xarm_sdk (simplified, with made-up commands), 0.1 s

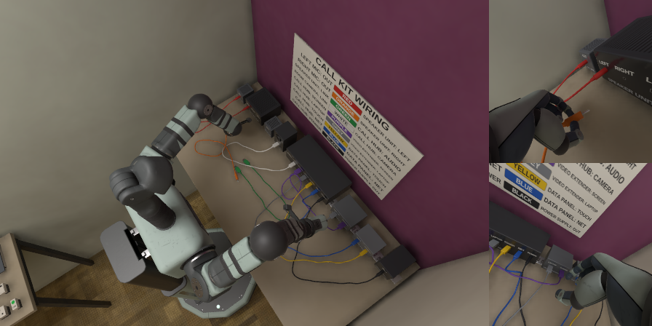R 481 -218 209, 9 21 -97, 94 -33 1, 12, tips 12 22 104, 12 57 105, 6 37 62, -8 34 55. L 513 411 35, 31 0 -95, 1 -100 0, 1, tips 14 -28 90, 16 -46 91, 6 -38 53, -8 -36 47. Base. Camera 185 -386 1411, 16 39 -91, 83 -55 -9
right.set_servo_cartesian([480.7, -218.4, 209.1, 179.1, -13.0, 70.7])
right.set_gripper_position(130)
right.move_thumb(12.1, 22.1, 104.2)
right.move_index(12.4, 57.0, 105.0)
right.move_middle(5.6, 37.1, 61.6)
right.move_ring(-8.3, 33.9, 55.3)
left.set_servo_cartesian([513.0, 410.8, 34.7, -179.9, -17.8, 0.6])
left.set_gripper_position(14)
left.move_thumb(14.2, -27.8, 89.8)
left.move_index(16.1, -45.7, 91.5)
left.move_middle(5.6, -37.6, 53.0)
left.move_ring(-8.5, -35.7, 47.1)
base.move(0.0, 0.0, 0.0)

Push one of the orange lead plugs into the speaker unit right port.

right.set_servo_cartesian([480.9, -218.3, 209.1, 179.2, -13.0, 70.7])
right.set_gripper_position(133)
right.move_thumb(11.7, 21.8, 104.4)
right.move_index(12.2, 57.1, 104.9)
right.move_middle(5.5, 37.3, 60.9)
right.move_ring(-8.3, 33.9, 55.0)
left.set_servo_cartesian([519.2, 412.2, 34.9, -180.0, -18.8, 1.7])
left.set_gripper_position(0)
left.move_thumb(16.6, -43.6, 81.7)
left.move_index(18.7, -30.7, 81.3)
left.move_middle(5.6, -37.7, 52.9)
left.move_ring(-8.5, -35.3, 47.8)
base.move(0.2, 0.0, 0.0)
